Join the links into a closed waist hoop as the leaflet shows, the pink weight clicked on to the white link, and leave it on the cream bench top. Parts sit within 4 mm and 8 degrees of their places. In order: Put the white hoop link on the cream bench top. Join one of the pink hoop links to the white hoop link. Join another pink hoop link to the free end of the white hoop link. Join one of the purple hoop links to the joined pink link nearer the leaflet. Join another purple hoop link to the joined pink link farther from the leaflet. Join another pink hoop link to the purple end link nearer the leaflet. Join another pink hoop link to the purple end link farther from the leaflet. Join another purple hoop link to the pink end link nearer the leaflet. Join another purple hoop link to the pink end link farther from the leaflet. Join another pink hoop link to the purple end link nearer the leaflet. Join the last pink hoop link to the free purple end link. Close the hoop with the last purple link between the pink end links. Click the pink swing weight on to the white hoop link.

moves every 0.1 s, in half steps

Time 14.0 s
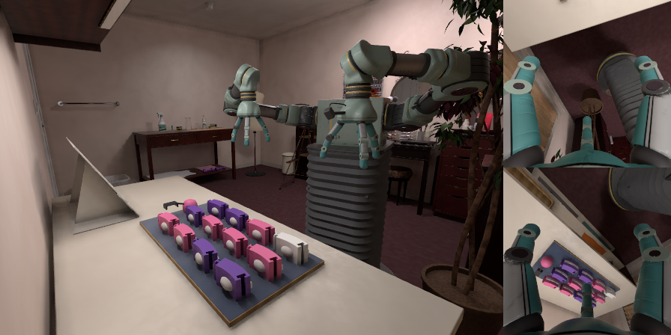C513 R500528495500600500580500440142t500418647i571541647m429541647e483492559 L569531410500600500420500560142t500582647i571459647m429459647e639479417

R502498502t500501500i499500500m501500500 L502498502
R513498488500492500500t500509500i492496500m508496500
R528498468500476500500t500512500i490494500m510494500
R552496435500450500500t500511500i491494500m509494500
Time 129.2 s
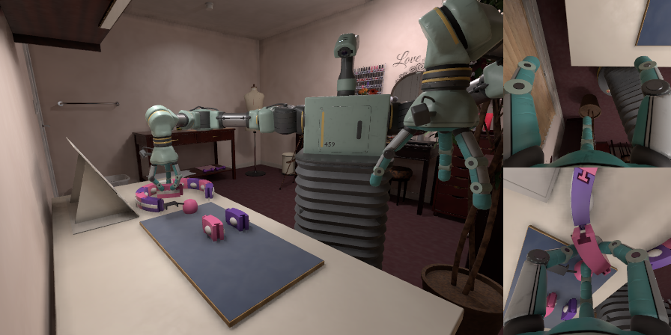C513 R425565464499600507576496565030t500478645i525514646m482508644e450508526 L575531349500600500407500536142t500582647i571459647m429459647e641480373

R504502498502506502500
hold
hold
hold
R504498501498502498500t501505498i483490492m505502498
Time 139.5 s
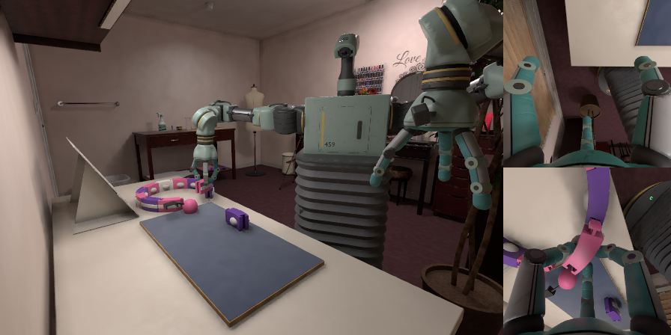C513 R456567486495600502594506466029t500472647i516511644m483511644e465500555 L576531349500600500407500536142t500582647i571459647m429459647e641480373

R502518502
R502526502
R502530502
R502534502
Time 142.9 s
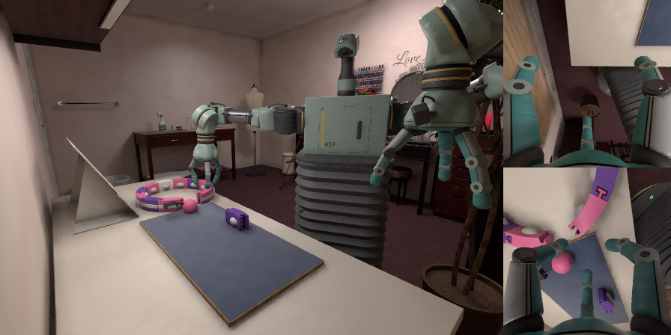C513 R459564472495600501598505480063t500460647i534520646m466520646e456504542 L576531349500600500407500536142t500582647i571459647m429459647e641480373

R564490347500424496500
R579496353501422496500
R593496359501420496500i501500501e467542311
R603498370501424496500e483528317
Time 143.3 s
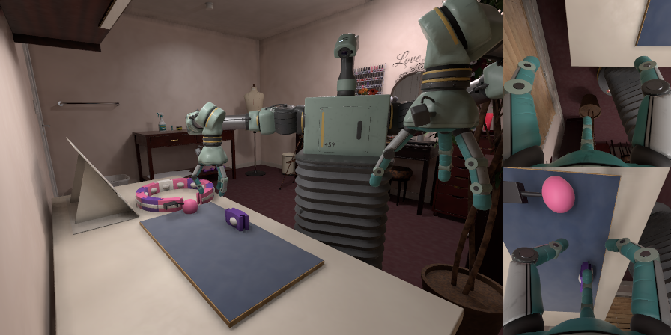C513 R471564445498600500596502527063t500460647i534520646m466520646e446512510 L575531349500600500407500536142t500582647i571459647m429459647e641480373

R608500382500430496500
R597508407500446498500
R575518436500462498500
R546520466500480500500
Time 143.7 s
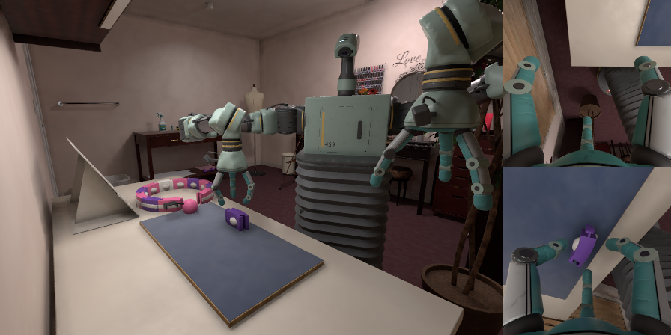C513 R488565427500600501580500560064t500460647i535520647m466520646e447515483 L576531348500600500407500536142t500582647i571459647m429459647e641480373

R523514487
hold
hold
hold
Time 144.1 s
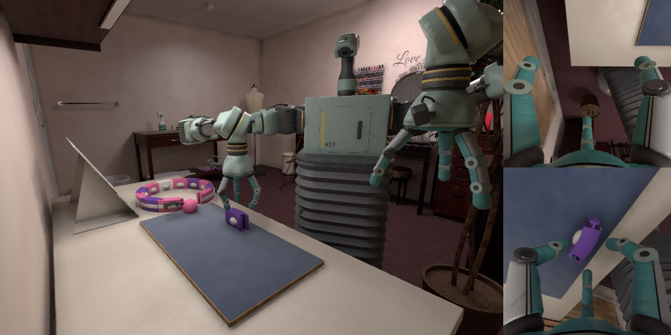C513 R491567426500600500578500563064t500460647i535520647m466520646e448517480 L576531349500600500407500536142t500582647i571459647m429459647e641480373

R502512502
R504528501
R504538503
R504536503
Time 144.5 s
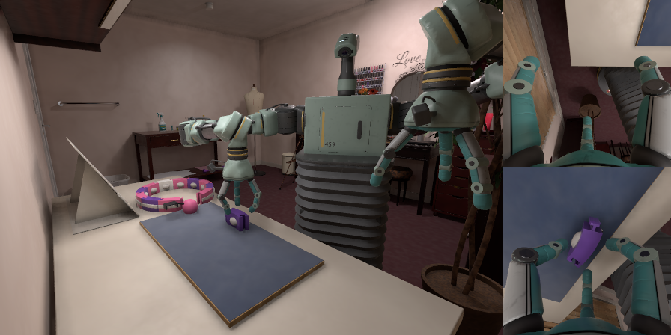C513 R491571426500600501578500562064t500460647i535520647m466520646e448519480 L576531349500600500407500536142t500582647i571459647m429459647e641480373

R502524502
R502514502t500504500i496498500m503498501
Rt500512500i489494500m510494501
R502500502t500512500i489494500m510494500
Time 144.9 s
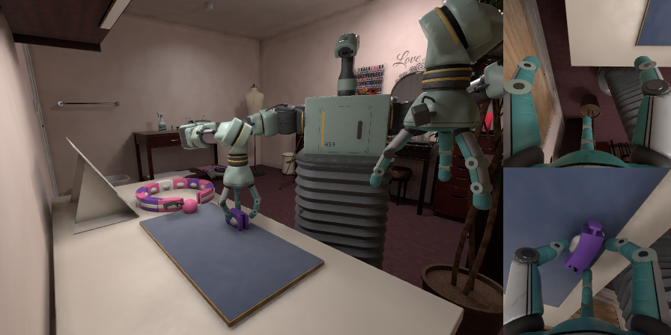C513 R491575426500600500578500563056t500464647i532518647m468518647e448521481 L576531349500600500407500536142t500582647i571459647m429459647e641480373

Rt500512500i489494500m511493500
Rt500503500i496498499m504497499
Rt500507497i491495496m509494496
Rt500513494i485490492m515490492
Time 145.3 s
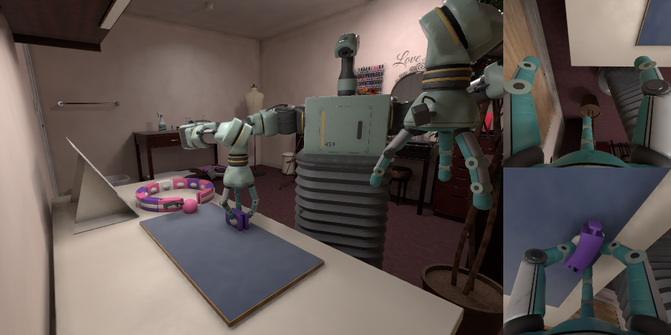C513 R491575426500600500578500563039t500472647i523515647m477514647e448521481 L576531349500600500407500536142t500582647i571459647m429459647e641480373

Rt500516493i482488490m518489490
Ri487490493m514490493
Rt500516494i490490495m509490496
Ri494490497m505490497
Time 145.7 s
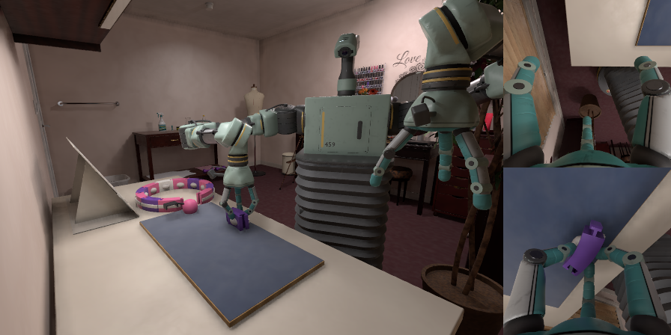C513 R491575426500600500578500563026t500473646i514512643m486512643e448521481 L576531349500600500407500536142t500582647i571459647m429459647e641480373

Ri495489497m505489497
hold
Ri495488496m505488496
R502494502
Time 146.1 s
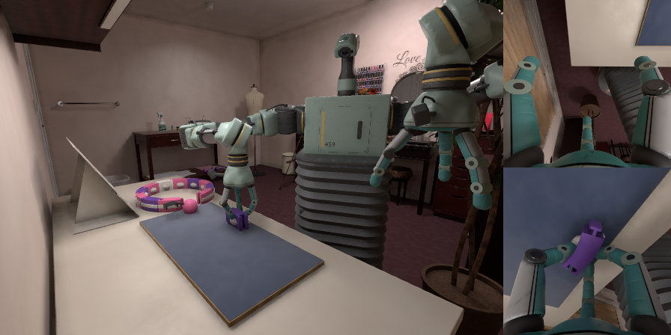C513 R491575426500600500578500562026t500473646i514512644m486512644e448521481 L576531349500600500407500536142t500582647i571459647m429459647e641480373

R502472502i496488496m504488496
R500444502
R493420507500504500500i497488496m503488496
R480412519500516500500
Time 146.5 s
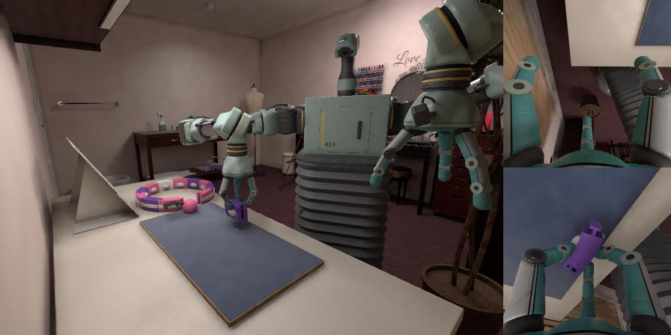C513 R491568426500600500578500562026t500472647i514511644m486511644e448517481 L575531349500600500407500536142t500582647i571459647m429459647e641480373

R449424545500546500500
R416442571498580502500i498488496m502487496
R392466588499606504500
R387484595500620504500t500518493m501487497
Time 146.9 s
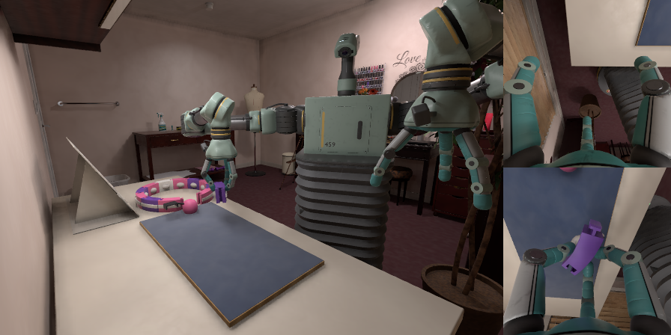C513 R475557438499600500598501518026t500472647i514511644m485511644e446512497 L576531349500600500407500536142t500582647i571459647m429459647e641480373

R387494595503626506500t500518492i499487497
R387498593503628506500
R386506591503622506500
R392516588502608504500t500519492i500487497m500488497
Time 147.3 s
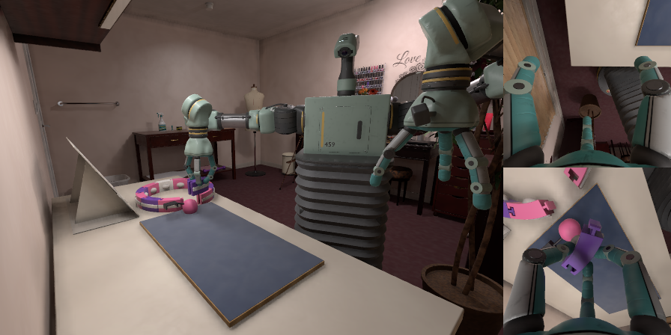C513 R455558454497600503583504444027t500471647i514510644m485510644e448509520 L576531349500600500407500536142t500582647i571459647m429459647e641480373

R418530571502578504500
R447536547502548502500
R478528521502522502500
hold
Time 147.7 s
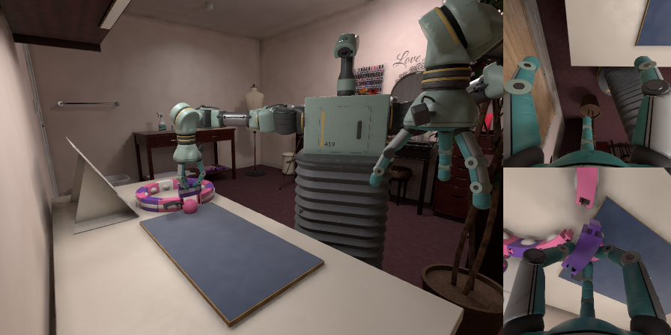C513 R445563462498600505564505423027t500471647i514510644m485510644e451507530 L575531349500600500407500536142t500582647i571459647m429459647e641480373

R502500502
hold
hold
R498502520
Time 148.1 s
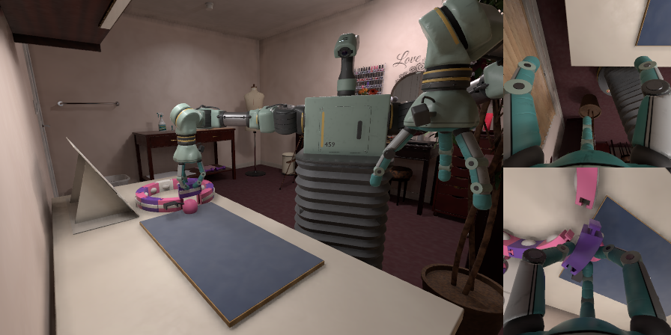C513 R445564462498600505563505423027t500471647i514510644m485510644e451507530 L576531349500600500407500536142t500582647i571459647m429459647e641480373

R497506539500502500500
R494508549
R495506543
R497504527
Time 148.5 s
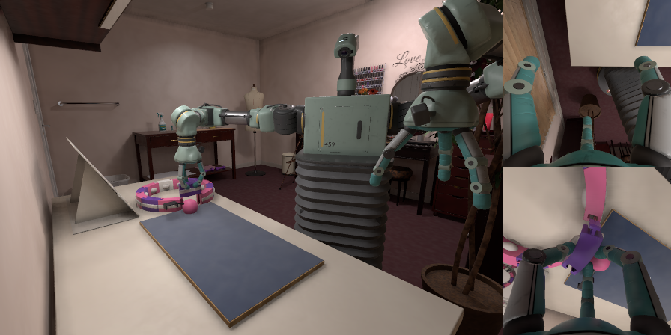C513 R444565470498600505562505422027t500471647i514510644m485510644e453505536 L576531349500600500407500536142t500582647i571459647m429459647e641480373

R501500512
hold
hold
hold
R502498502498502502500
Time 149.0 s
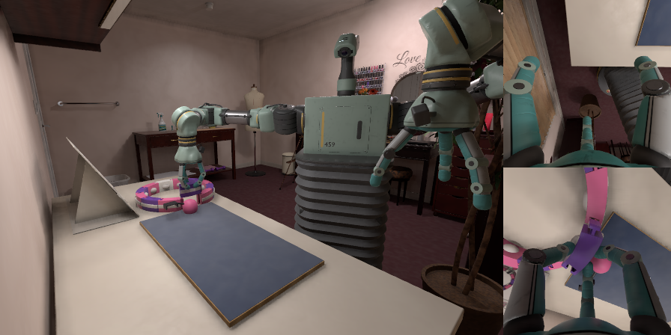C513 R444566470498600505562505422027t500471647i514510644m485510644e454504537 L575531349500600500407500536142t500582647i571459647m429459647e641480373

R502500500
R502504500t500520491i500488497
R502508500
R502512502
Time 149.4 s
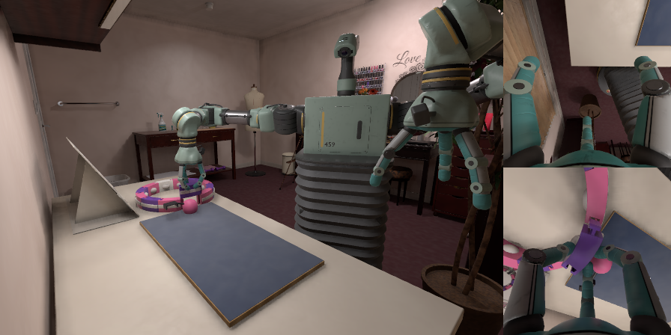C513 R444567470497600504562505421027t500471646i514510644m485510644e454504538 L575531349500600500407500536142t500582647i571459647m429459647e641480373

R502514502
R502520502
R502528502
R500538500i498488496m499489499
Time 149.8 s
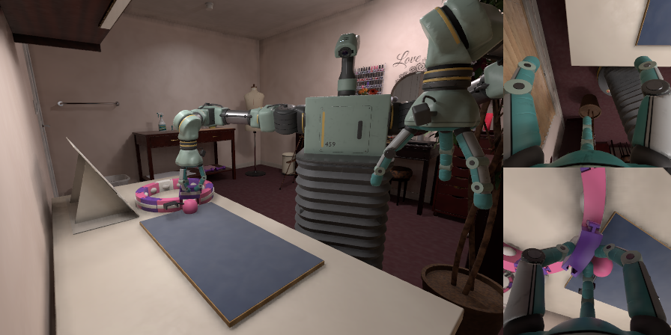C513 R444569470496600504561506421027t500471646i516510645m486510643e454504538 L576531349500600500407500536142t500582647i571459647m429459647e641480373

R500546500t500518494i488493493m509493495
R500556502
R498562502
R500560502501496492500t500515497i496495498m502495501
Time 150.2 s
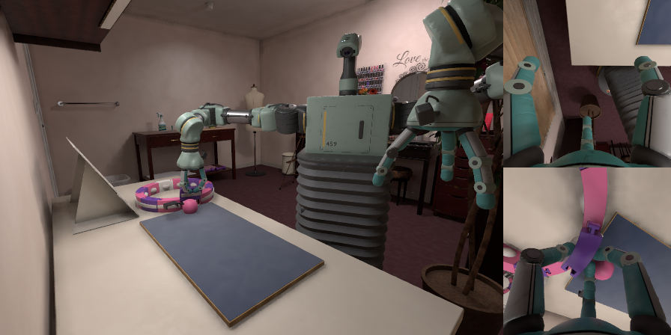C513 R445574470495600506561508421023t500472646i511511642m490511641e454505536 L577531349500600500407500536142t500582647i571459647m429459647e641480373

R494530503i500494499m500494500
R503498506498498498500i499493498m502492498
R507490507498498500500t500514495i497492497m504491497
Rt500515494i496491496m505491496
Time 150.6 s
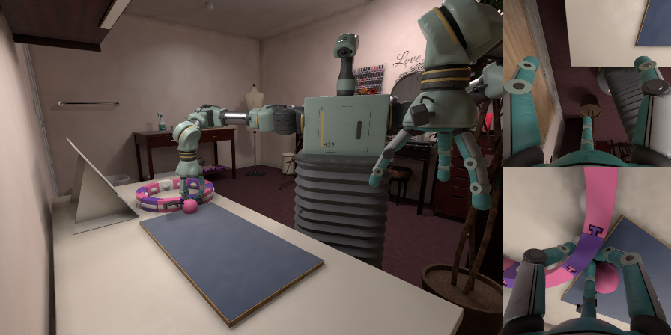C513 R444578471497600505562506422024t500472647i511512643m490512642e454505536 L576531349500600500407500536142t500582647i571459647m429459647e641480373

R502496502498498500500
R500500500t500517493i494490495m506490495
R500502500
hold
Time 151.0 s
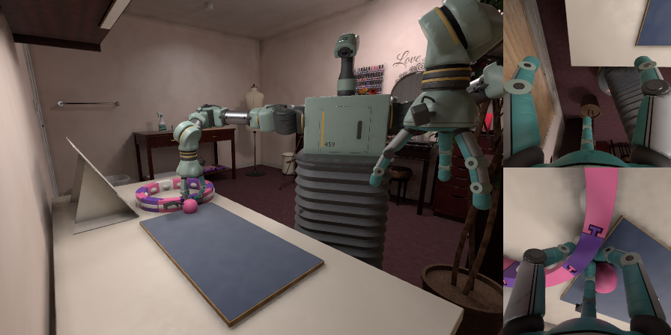C513 R444578471497600504563505423023t500472647i511511643m490512642e454505537 L575531349500600500407500536142t500582647i571459647m429459647e641480373

R502498502
Ri495490496
R502498502
hold
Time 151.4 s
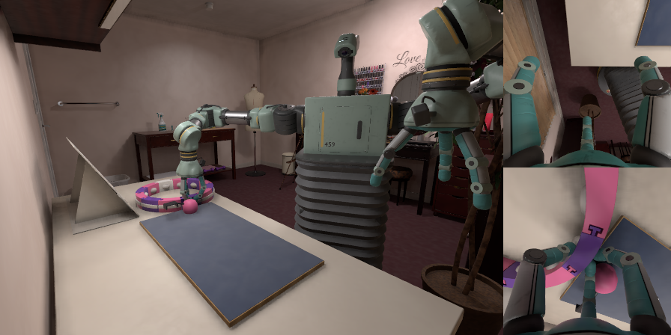C513 R444579471497600504563505423023t500472647i511511643m490512642e454505537 L576531349500600500407500536142t500582647i571459647m429459647e641480373

hold
hold
Rt500509497i498495498m503495497
Rt500499500i499500500m501500500
Rt500498500i501501500m499501500
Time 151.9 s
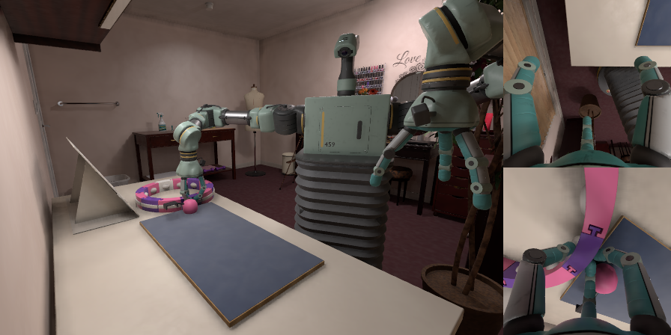C513 R444579471497600504563505423025t500471647i511512643m491513642e454505537 L576531349500600500407500536142t500582647i571459647m429459647e641480373

R502496502t500498500i502501500m497501500
hold
Rm498500500
R502494502t500496500i504501501m497501501
hold
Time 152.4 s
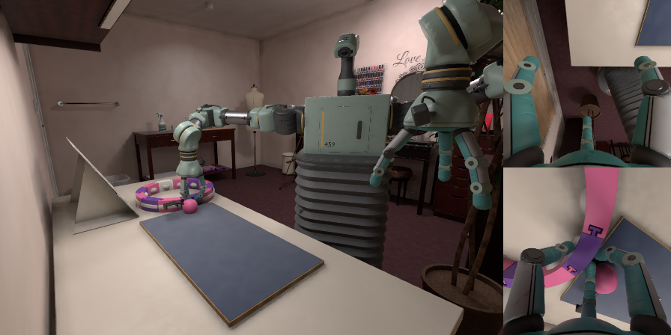C513 R444579471497600504563505423029t500469647i513513643m488514642e454505537 L575531349500600500407500536142t500582647i571459647m429459647e641480373

R502490500t500493500i511505502m489505502
R502488500t500497500i513504502m486504503
R502474500t500497500i514505503m484504503
R502454502500498500500t500491500i518507502m481506503
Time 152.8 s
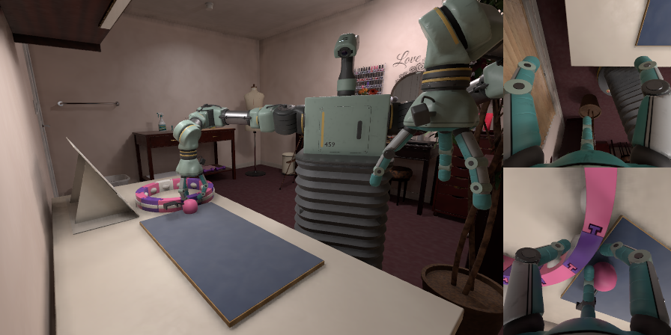C513 R444577471497600504563505423049t500463647i526517645m475517645e454505537 L575531349500600500407500536142t500582647i571459647m429459647e641480373

R504440498500486500500e498506500
R505440491500462500500e497508494
R506454483500432500500e494506487
R504468479500404500500m498501500
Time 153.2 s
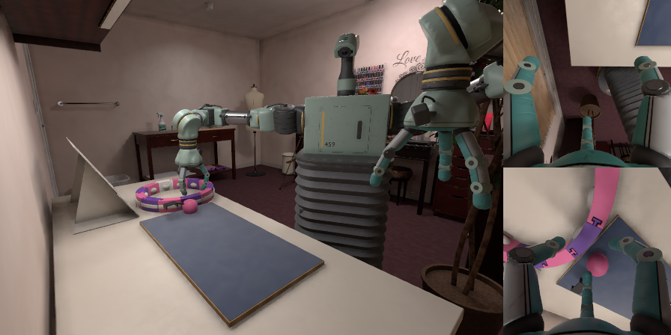C513 R444567469496600503577505436073t500455647i538523646m462522647e454505537 L576531349500600500407500536142t500582647i571459647m429459647e641480373

R503478477500388498500i501500500
R505486477500378498500i501500500
R505490477500376498500
R505496479500374498500
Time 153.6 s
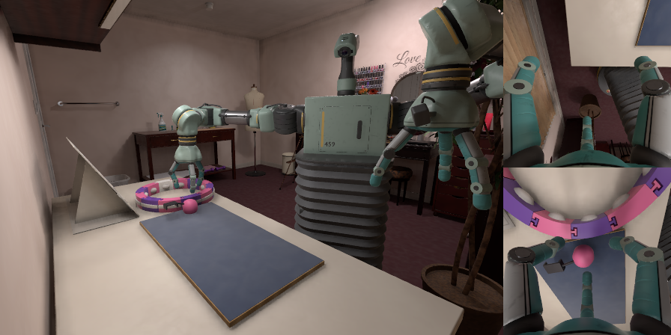C513 R444565466496600501600504492075t500454647i539523646m461523647e453505535 L575531349500600500407500536142t500582647i571459647m429459647e641480373

R504496479500374498500
R504498479502374498500
R505498477502374498500
R505498477502374498500
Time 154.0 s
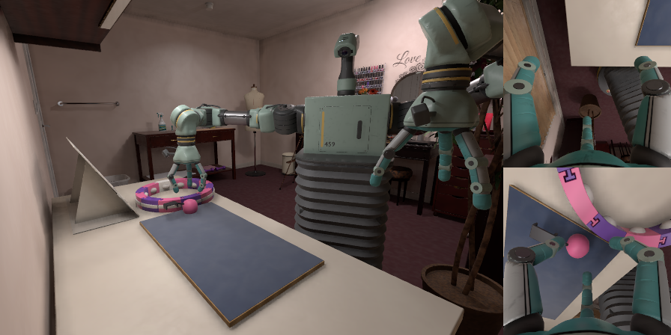C513 R445565461498600499571502571075t500454647i539523646m461523647e452505532 L575531349500600500407500536142t500582647i571459647m429459647e641480373

R505500477502378498500
R503502477502382500500
R503508477502398500500
R504512483502420500500
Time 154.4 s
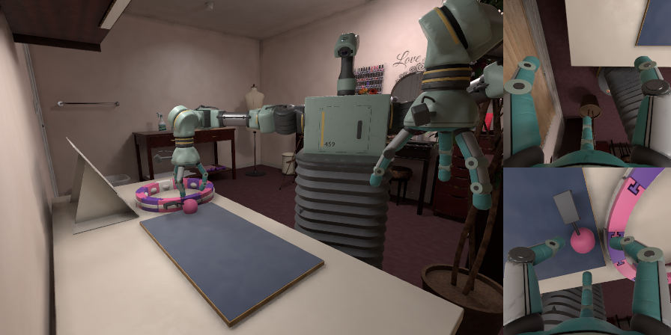C513 R445566457500600500507500600075t500454647i539523646m461523647e450507528 L576531349500600500407500536142t500582647i571459647m429459647e641480373

R505512489500450500500
R503506496500476500500
hold
R502498502500498500500
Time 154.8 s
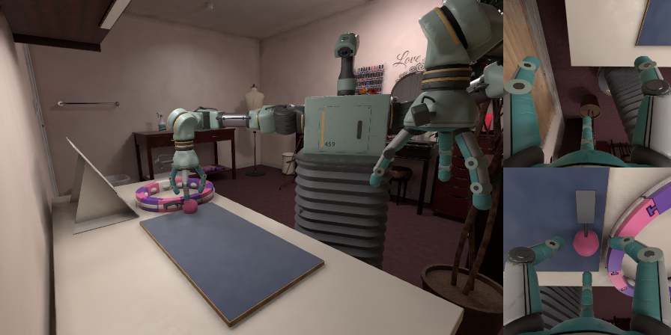C513 R446568455500600500484500599075t500454647i539523646m461523647e450508526 L575531349500600500407500536142t500582647i571459647m429459647e641480373

hold
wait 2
R504506500
R506518499
R508538499
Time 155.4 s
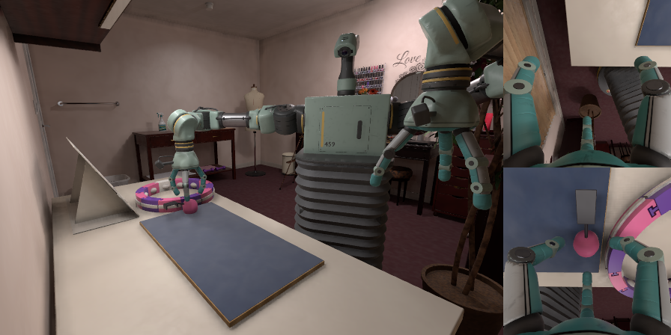C513 R446569455500600500484500599075t500454647i539523646m461523647e450509526 L576531349500600500407500536142t500582647i571459647m429459647e641480373

R506552499
R504552500
R502542502
R502526502
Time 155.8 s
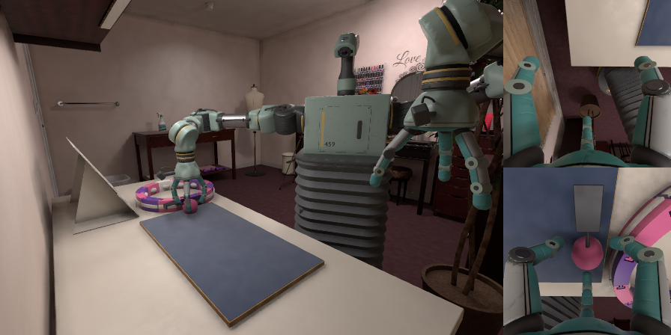C513 R446578455500600500484500599075t500454647i539523646m461523647e449510525 L575531349500600500407500536142t500582647i571459647m429459647e641480373

R502514502t500504500i497498500m504498500
Rt500512500i490494500m510494500
Rt500512500i490494500m510494500
Rt500513500i490494500m511494500
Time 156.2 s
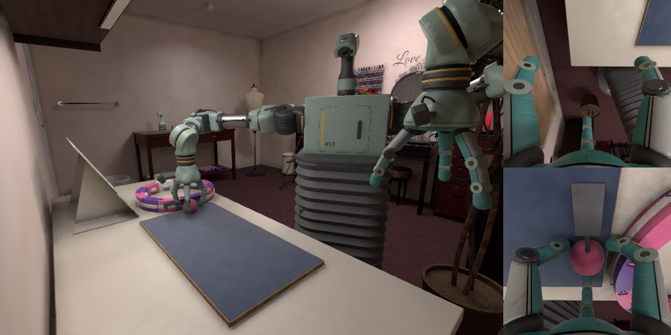C513 R446580455500600500484500599058t500464647i533519647m468519647e449510525 L575531349500600500407500536142t500582647i571459647m429459647e641480373

Rt500506500i490494500m510494500
Rt500506500i496498500m505497500
Rt500502499i499500500m503498499
Rt500512496i488494495m514492494
Rt500520492i477487489m525486488
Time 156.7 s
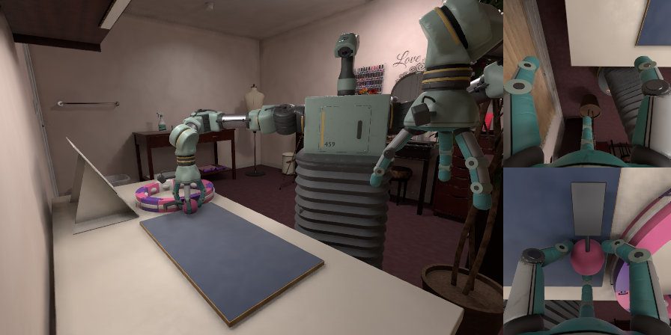C513 R446580455500600500484500599048t500469647i528516647m472516647e449510525 L576531349500600500407500536142t500582647i571459647m429459647e641480373

Rt500526488i470483483m531482482
Rt500525489i471483484
Rm530482483
hold
Rm529482484
hold
R504494501
hold
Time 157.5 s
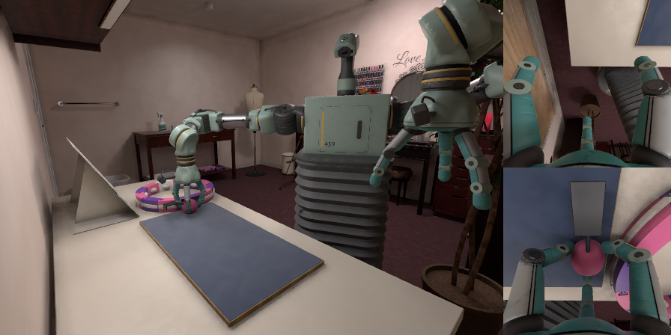C513 R446581455500600500484500599045t500471646i527516646m473516646e449510525 L575531349500600500407500536142t500582647i571459647m429459647e641480373

hold
R502494502
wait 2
R502474502
R502450504500498502500
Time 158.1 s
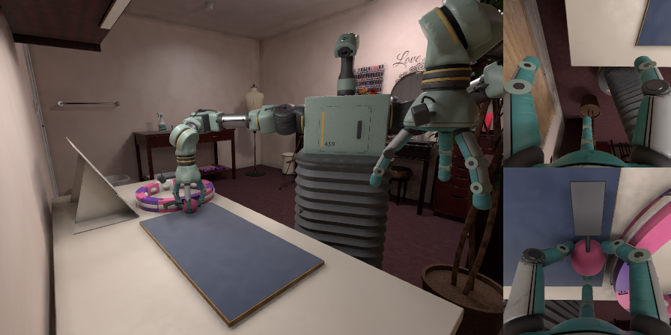C513 R446580455500600500484500599045t500471646i527516646m473516646e449510525 L575531349500600500407500536142t500582647i571459647m429459647e641480373

R502426514500490502500
R499418528500476500500
R497432557500446500500e516472550
R494450579500420500500e527470571
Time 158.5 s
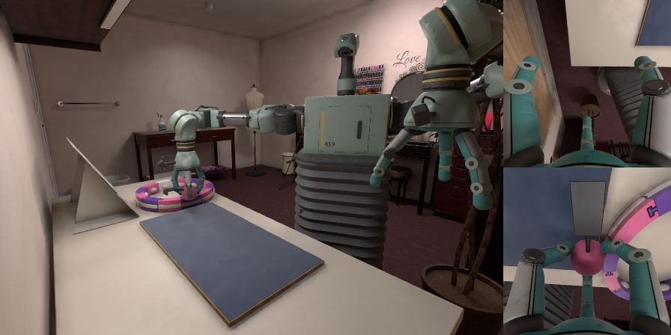C513 R446569458500600500476500597045t500471646i527516646m473516646e451506530 L575531349500600500407500536142t500582647i571459647m429459647e641480373

R492472596500398500500e536466578
R492484596500390500500e542458581
R492492596500386500500e546456575
R493496594500386500500
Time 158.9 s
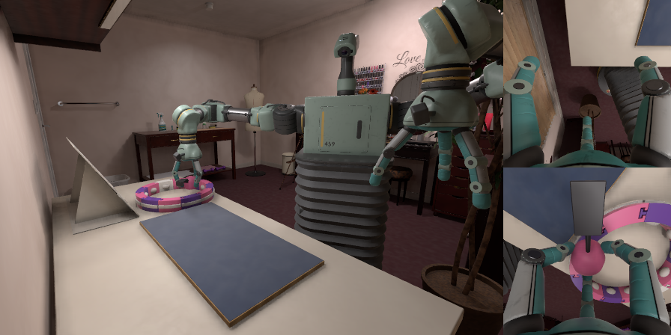C513 R444565476500600500419500559045t500471646i527516646m473516646e458499545 L575531349500600500407500536142t500582647i571459647m429459647e641480373

R493494592500390500500
R493494590502400500500
R493496577502420500500
R495496561500442500500e532478532
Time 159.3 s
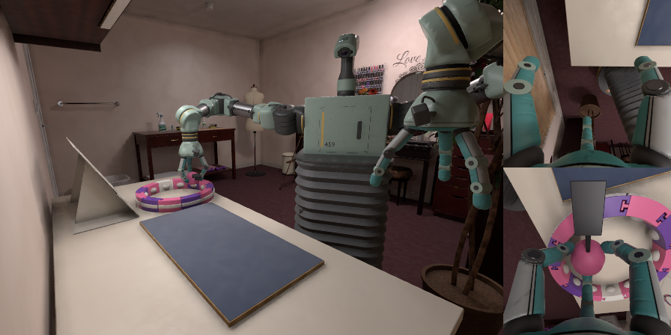C513 R442564491500600500400500502045t500471646i527516646m473516646e467491556 L576531349500600500407500536142t500582647i571459647m429459647e641480373

R498496536500468500500e519492520
R500494516500486500500
hold
hold
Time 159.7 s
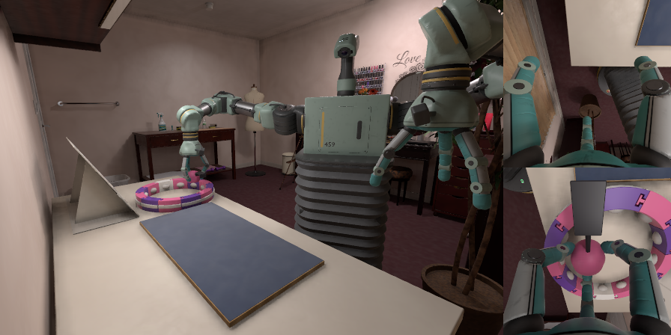C513 R442564496500600500401500487045t500471646i527516646m473516646e470490559 L575531349500600500407500536142t500582647i571459647m429459647e641480373

R504496501
hold
B498494500
B494484500
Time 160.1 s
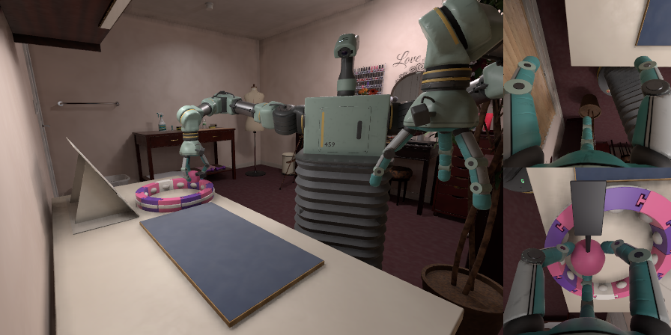C513 R442564496500600500401500487045t500471646i527516646m473516646e470490559 L575531349500600500407500536142t500582647i571459647m429459647e641480374

B489472500
B485461500
B482451500
B480444500
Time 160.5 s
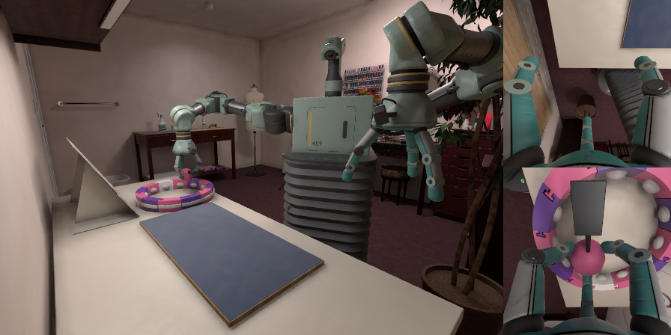C513 R430564507500600500401500487045t500471646i527516646m473516646e458489570 L564531360500600500407500536142t500582647i571459647m429459647e629480384

B478439500
B477437500
B477437500
B477439500
